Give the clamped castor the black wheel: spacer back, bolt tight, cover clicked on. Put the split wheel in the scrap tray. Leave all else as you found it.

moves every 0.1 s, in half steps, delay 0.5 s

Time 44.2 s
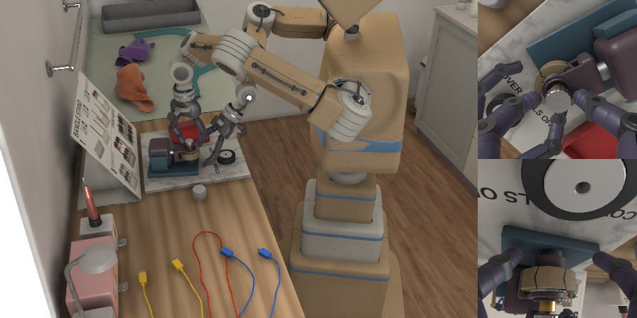C535 R463714563438574476537500407070t500456646i500543646e511633627 L455699562500600500417500555031t500524646i500477647e495614523

L504498500500612500500e498506504
L504498500500612502500e498506504
L504498500500610502500
L502498500500612500500
L502498500500610500500
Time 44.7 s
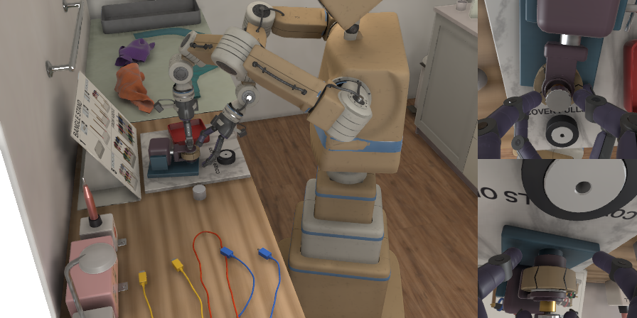C535 R463714563438574476537500407070t500456646i500543646e511633627 L455699562500600500502500600031t500524646i500477647e495613523

L502498500500612500500
L504496500500586500500
L504496500500542500500
hold
hold
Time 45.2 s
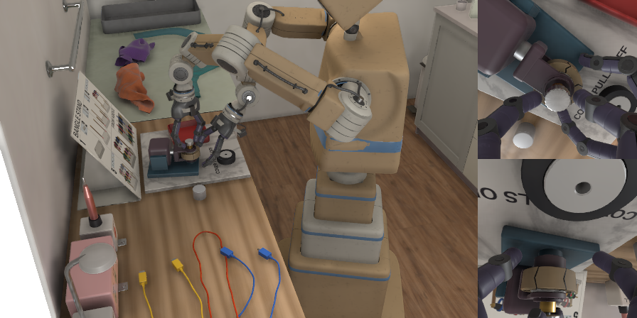C535 R463714563438574476537500407070t500456646i500543646e511633627 L455700562500600500586500551031t500524646i500477647e497611524

L502498500500500502500
hold
L504496500500500500500
Lt500495500i500506500
hold
